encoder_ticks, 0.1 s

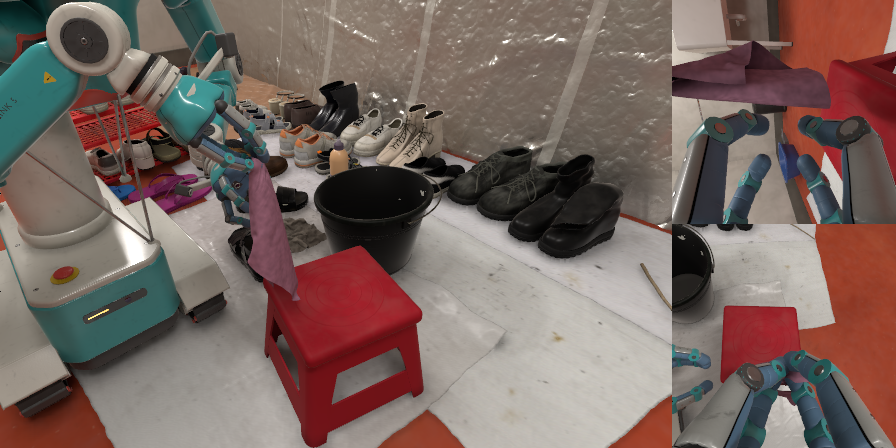R joints 70 -7 -38 93 19 -82 128, 497 192 507, 35 61 -71, 58 -74 -35, 0, tips 0 -2 124, 8 0 125, 0 9 126, -9 0 127. L joints -7 30 -30 123 103 32 -46, 403 233 362, 97 -10 -22, -23 -68 -70, 36, tips 0 24 123, 25 0 123, 0 -25 123, -25 0 123. Torso joints 22. Camera 942 -55 740, -63 54 -56, 66 75 -2
2841,1966,1616,3101,2263,1120,3499,0,0,-2,124,8,0,125,0,9,126,-9,0,127,1971,2390,1710,3447,3224,2407,1530,36,0,24,123,25,0,123,0,-25,123,-25,0,123,22

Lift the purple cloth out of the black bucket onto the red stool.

2841,1966,1615,3100,2263,1120,3499,0,0,11,115,-14,0,111,0,-15,110,16,0,111,2026,2477,1628,3448,3232,2514,1580,36,0,24,123,25,0,123,0,-25,123,-25,0,123,22
